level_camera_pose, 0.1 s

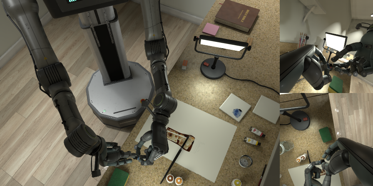R -111 863 196, 81 56 14, -55 82 -12, 14, tips 18 41 147, 28 72 149, 7 73 149, -12 48 78, -25 46 70. L -83 896 193, -69 47 -55, -42 35 84, 5, tips 21 -39 128, 22 -70 129, 8 -53 75, -12 -51 66, -26 -50 60. Camera 1936, -8 88 47, 100 9 0
R472716299581556514445582488014t500500500i500500500m500500500r500500500l500500500 L479724298431547445458535584005t500500500i500500500m500500500r500500500l500500500

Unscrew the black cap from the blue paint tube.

R475718300582556513445583488017t500497501r500500501 L479724298430547445458535584000t501492497i501508497m500501501l501501501
